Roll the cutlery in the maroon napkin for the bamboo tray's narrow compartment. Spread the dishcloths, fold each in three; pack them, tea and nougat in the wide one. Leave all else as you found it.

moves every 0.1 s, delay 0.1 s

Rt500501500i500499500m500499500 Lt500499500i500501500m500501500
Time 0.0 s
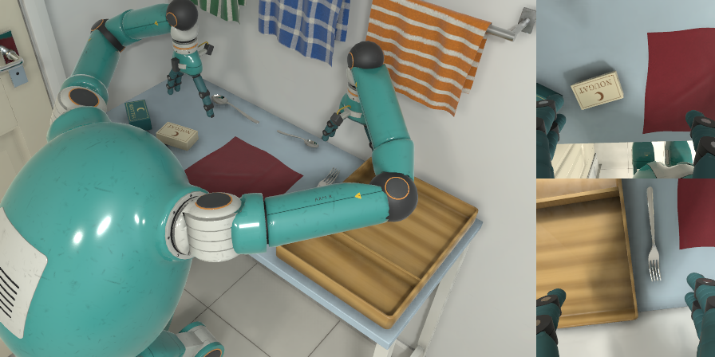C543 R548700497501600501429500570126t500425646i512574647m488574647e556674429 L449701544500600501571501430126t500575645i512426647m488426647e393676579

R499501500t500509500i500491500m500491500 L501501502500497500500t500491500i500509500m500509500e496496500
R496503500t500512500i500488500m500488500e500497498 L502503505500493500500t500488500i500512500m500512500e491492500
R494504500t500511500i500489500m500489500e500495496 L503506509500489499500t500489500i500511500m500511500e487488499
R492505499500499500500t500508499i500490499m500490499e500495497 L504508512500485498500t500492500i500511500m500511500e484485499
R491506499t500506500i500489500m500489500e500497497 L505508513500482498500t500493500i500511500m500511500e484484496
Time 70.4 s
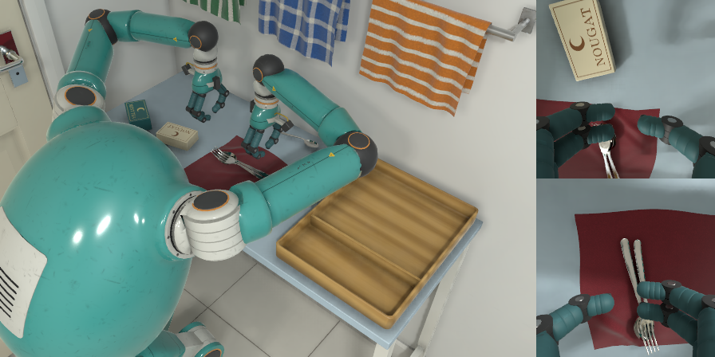C543 R497722519496600497436495423021t500480630i512519631m488518631e543676461 L459718550500600500565500576021t500520630i512482630m488482630e391669578

R514499501
hold
R502500500
hold
hold
R502500502t500492500i500508500m500508500
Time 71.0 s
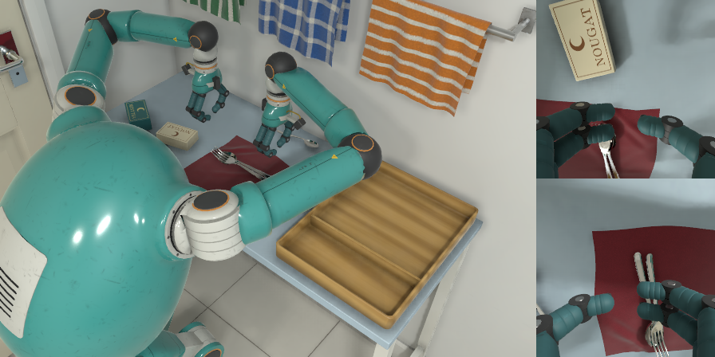C543 R503721519496600496436495424021t500480630i512519631m488518631e544676459 L459718550500600500565500576021t500520630i512482630m488482630e391669578

R505501505t500486501i500516503m500516503
R507501507499501500500t500484508i500523514m500523514
R509502508t500477515i500524515m500525515
R509502509t500473513i500523510m500523510
R509502509t500473507i500519503m500519503
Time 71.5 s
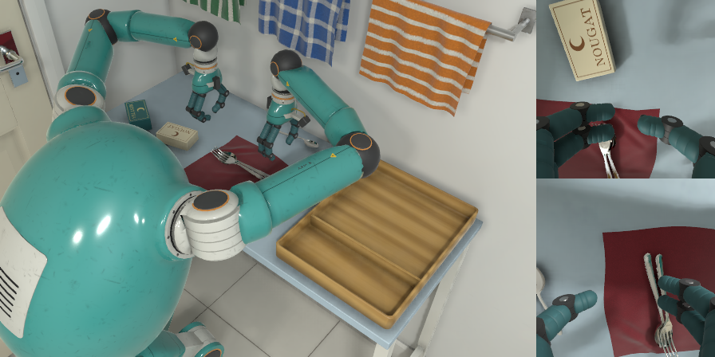C543 R506722523496600495435494424071t500457641i512545645m488546645e544676460 L459718550500600500565500576021t500520630i512482630m488482630e391669578

R509503508i500516501m500515501
R509503508500500500500
R509503509i500505500m500505500
R509504509500500500500
R508504508
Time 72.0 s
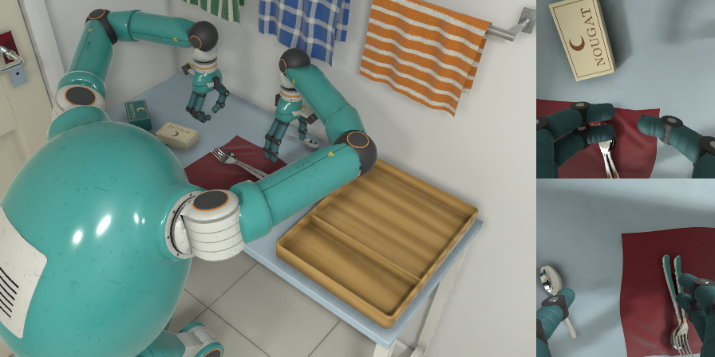C543 R511724528496600495435493424112t500435645i512564647m488564647e542677461 L459718550500600500565500576021t500520630i512482630m488482630e391669578

R508505508499500501500
R508506509
R508506508
R507506507
R506506507500500500500
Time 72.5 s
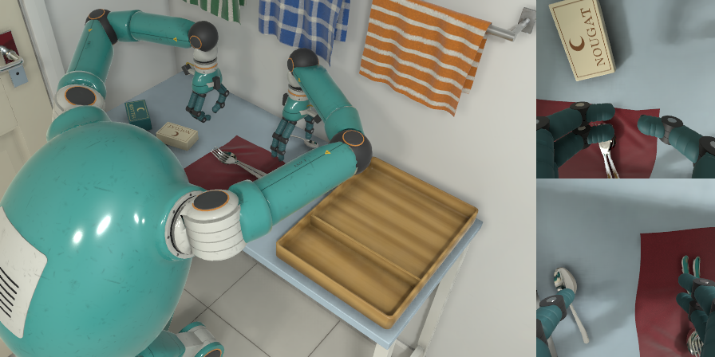C543 R516726532495600493435492424112t500435645i512564647m488564647e541678464 L459718550500600500565500576021t500520630i512482630m488482630e391669578

R504505506
R503503504
hold
hold
hold
R500500500
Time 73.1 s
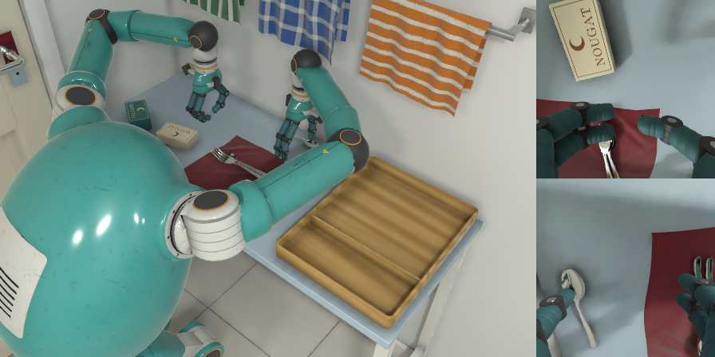C543 R517728534495600493435492424112t500435645i512564647m488564647e539679466 L459718550500600500565500576021t500520630i512482630m488482630e391669578

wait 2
R500501500
R500502500
R500504500
R500505501
R499506501
R499506500
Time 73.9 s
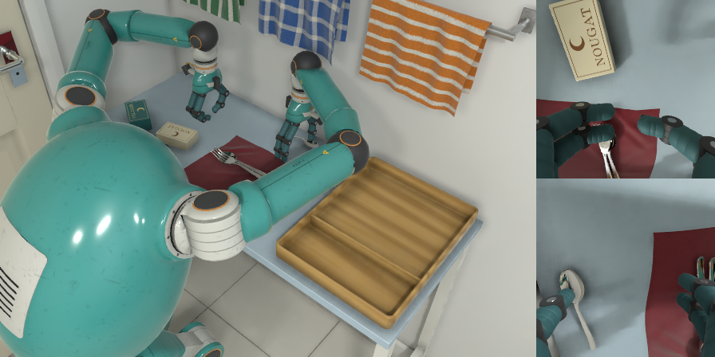C543 R517730534495600493435492424112t500435645i512564647m488564647e539679466 L459718550500600500565500576021t500520630i512482630m488482630e391669578

R500505500
R500505500
R500506501500500501500
R500506501
R500505500
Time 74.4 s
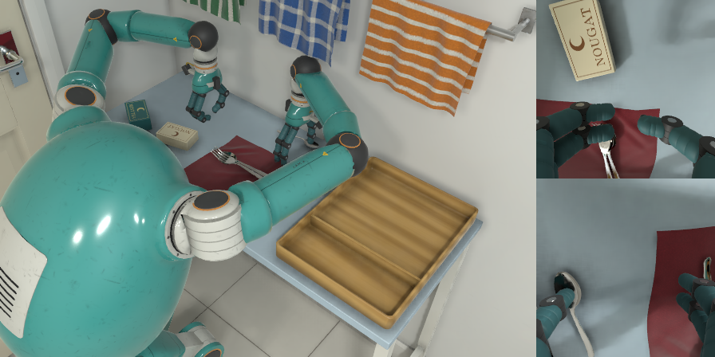C543 R517733535494600493435491424112t500435645i512564647m488564647e539681466 L459718550500600500565500576021t500520630i512482630m488482630e391669578

R499505500
R500500500
Rt500500501
hold
hold
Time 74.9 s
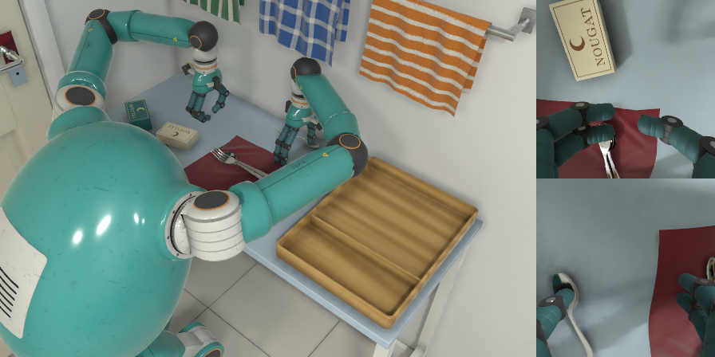C543 R517734535494600494435492424113t500435645i512564647m488564647e539682466 L459718550500600500565500576021t500520630i512482630m488482630e391669578

hold
Rt500501500
hold
hold
hold
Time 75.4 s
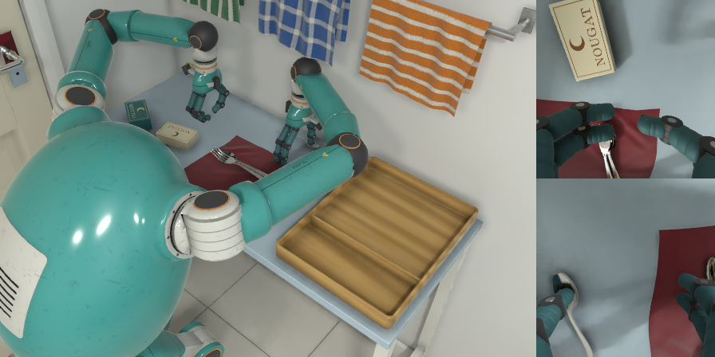C543 R517734535494600494435491424113t500434645i512564647m488564647e539682466 L459718550500600500565500576021t500520630i512482630m488482630e391669578

hold
R499501498
R499500495t500501500
R499500491
R499500489
R498500489
R498500489
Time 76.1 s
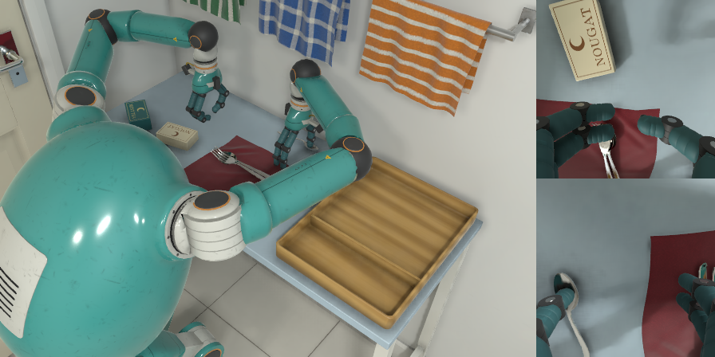C543 R517734531494600494435491424112t500435645i512564647m488564647e541682463 L459718550500600500565500576021t500520630i512482630m488482630e391669578

R498500489
R498501489
R498501489
R498501488
R499501488t500501501
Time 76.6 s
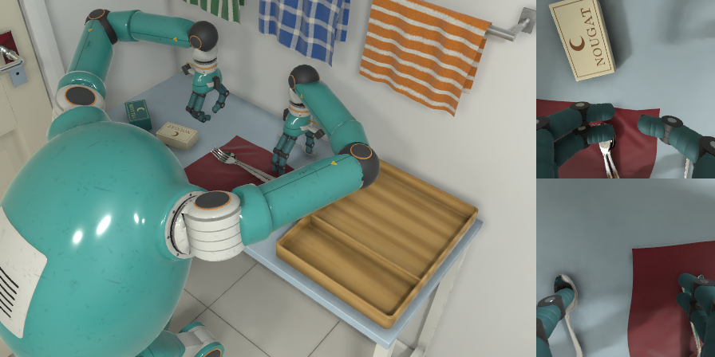C543 R516734525494600494435492424113t500435645i512564647m488564647e545682458 L459718550500600500565500576021t500520630i512482630m488482630e391669578

R499500489
R499500490
R498501490499500500500
R499500492t500502500
R499500494
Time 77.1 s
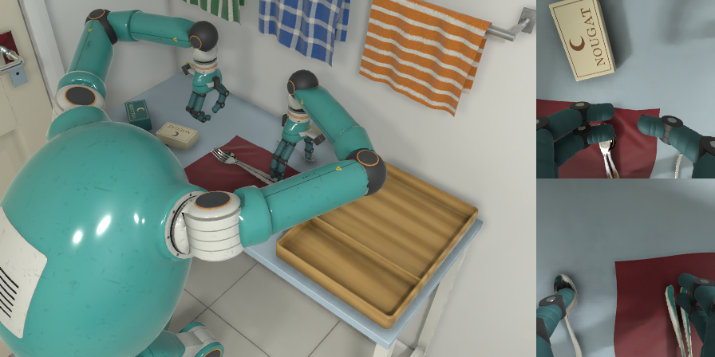C543 R515734519494600494435492424113t500434646i512564647m488564647e547683454 L459718550500600500565500576021t500520630i512482630m488482630e391669578

hold
hold
R500501500
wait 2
R500498500t500499500
R500494500t500499500
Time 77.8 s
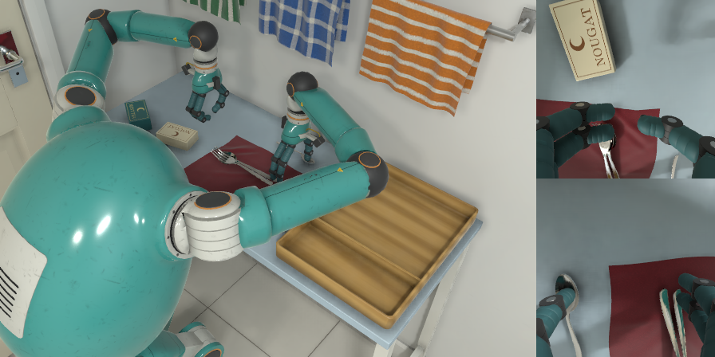C543 R515734518495600493435491424112t500436646i512564647m488564647e548683453 L459718550500600500565500576021t500520630i512482630m488482630e391669578

R500491501
R500491501
R500494501
hold
hold
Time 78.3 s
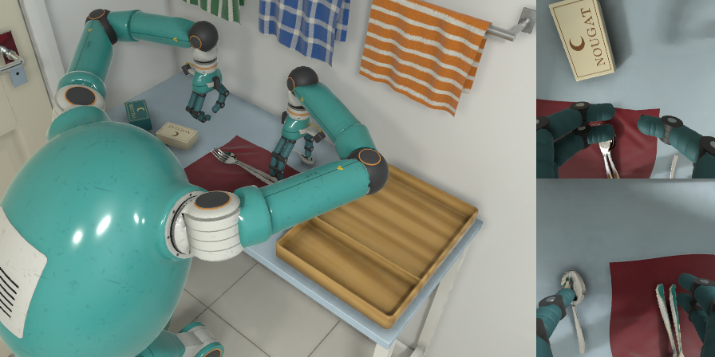C543 R515730518494600493435491424112t500435646i512564647m488564647e548681453 L459718550500600500565500576021t500520630i512482630m488482630e391669578

hold
hold
R500500503t500503500i500497500m500498500
R501500505t500511500i500489500m500490500
R501500508500500499500t500512500i500488500m500488500
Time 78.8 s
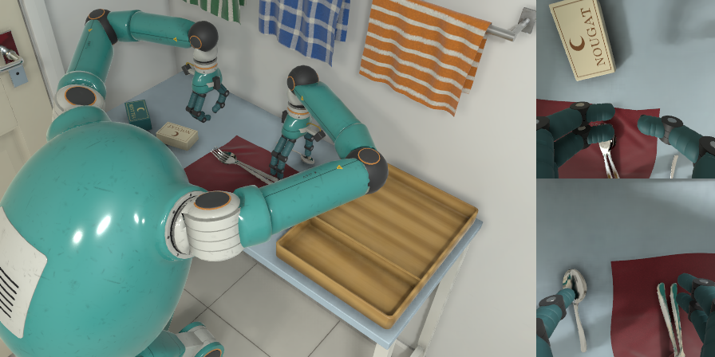C543 R515730519494600493435491424105t500438646i512561647m488561647e547681454 L459718550500600500565500576021t500520630i512482630m488482630e391669578

R501500510500500498500i500488500m500489500
R501500510t500505500i500488500m500489500
R500500510500500499500t500504500i500488495m500488496
R501500510500500498500t500505500i500488491m500488493
R501500510t500507499i500487485m500487486
